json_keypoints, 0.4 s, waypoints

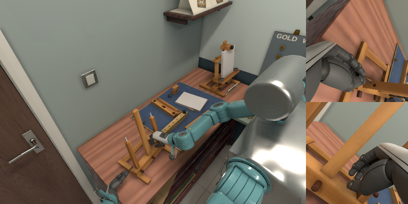R 509 125 890, 37 5 -93, 92 12 38, 8, tips 15 35 125, 24 58 125, 6 58 125. L 497 342 884, 12 -99 1, -64 -7 77, 1, tips 15 -41 123, 22 -53 124, 6 -62 125. Base. Camera 59 535 1696, 56 -53 -64, -71 -70 -6
{"right": {"points": [464.5, 118.4, 1000.7, 496.3, 123.2, 884.2, 522.3, 126.5, 894.9], "thumb": [14.9, 35.1, 124.6], "index": [23.9, 58.4, 125.0], "middle": [6.1, 58.4, 125.3]}, "left": {"points": [483.0, 461.5, 883.6, 490.3, 341.6, 892.7, 504.0, 343.1, 876.3], "thumb": [14.8, -41.2, 123.3], "index": [22.4, -53.0, 123.7], "middle": [5.6, -62.2, 125.0]}, "base": [0.0, 0.0, 0.000]}

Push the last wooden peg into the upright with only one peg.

{"right": {"points": [468.0, 118.7, 993.9, 499.5, 123.3, 877.4, 525.5, 126.6, 888.0], "thumb": [14.8, 35.0, 124.7], "index": [23.9, 58.5, 125.0], "middle": [6.1, 58.5, 125.3]}, "left": {"points": [483.1, 461.5, 884.6, 491.3, 341.6, 892.2, 504.1, 343.2, 876.9], "thumb": [14.5, -52.5, 118.7], "index": [22.0, -52.3, 123.4], "middle": [5.5, -51.2, 120.0]}}
